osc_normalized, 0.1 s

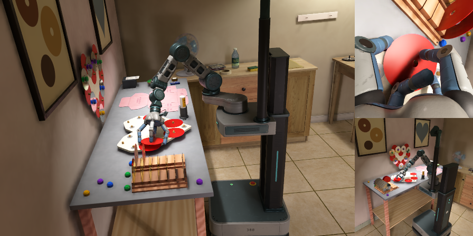R 530 271 37, 9 70 -71, 99 -3 9, 112, tips 0 -66 157, 29 0 157, 0 65 158, 24 0 98. Base. Camera 240 1659 793, 9 -91 -41, -99 -6 -9

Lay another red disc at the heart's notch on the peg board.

[0.000, 0.000, 0.016, 0.000, 0.000, 0.000, -0.22, 0.000, 0.000, 0.000, 0.000, 0.000, 0.000, 0.000, 0.000, 0.000, 0.000, 0.000, 0.000, 0.000, 0.000, 0.000]
